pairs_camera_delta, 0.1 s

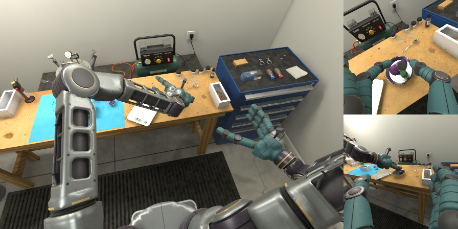R 332 35 913, -57 -61 55, 82 -38 43, 202, tips 0 -119 232, 37 116 235, 0 116 235, -37 116 235. L 52 -147 1203, 11 -33 94, 93 37 2, 58, tips 0 45 232, 37 -164 206, 0 -42 234, -37 -164 206. Camera 1936, 0 -58 -82

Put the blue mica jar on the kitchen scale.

R: position x=+0 y=+0 z=+0 rotation rx=+0.1 ry=+0.0 rz=-0.1 | L: position x=-6 y=+11 z=+29 rotation rx=+0.7 ry=-0.3 rz=-0.4 grip=-1 thumb thumb_x=+0 thumb_y=-1 thumb_z=+0 index index_x=+0 index_y=+1 index_z=+0 middle middle_x=+0 middle_y=+0 middle_z=+0 ring ring_x=+0 ring_y=+1 ring_z=+0
